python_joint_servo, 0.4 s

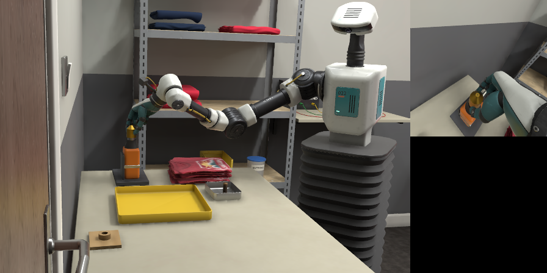R joints 48 42 69 -7 -95 94, 509 -674 196, 39 -16 -91, -38 -93 0, 25, tips 15 18 124, 15 73 125, 6 45 63, -10 43 56, -22 41 51. Torso joints 290. Base. Camera 1871 411 539, -85 -48 -20, -50 86 4
arm.servo_j([0.833, 0.738, 1.206, -0.121, -1.653, 1.637])
arm.gripper.move(0.025)
arm.move_thumb(0.015, 0.018, 0.124)
arm.move_index(0.015, 0.073, 0.125)
arm.move_middle(0.006, 0.045, 0.063)
arm.move_ring(-0.010, 0.043, 0.056)
arm.move_little(-0.022, 0.041, 0.051)
torso.move(0.290)
base.move(0.000, 0.000, 0.000)

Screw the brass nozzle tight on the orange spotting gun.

arm.servo_j([0.816, 0.893, 1.230, 0.329, -1.506, 0.853])
arm.gripper.move(0.026)
arm.move_thumb(0.015, 0.017, 0.124)
arm.move_index(0.015, 0.075, 0.125)
arm.move_middle(0.006, 0.043, 0.072)
arm.move_ring(-0.010, 0.041, 0.063)
arm.move_little(-0.022, 0.040, 0.055)
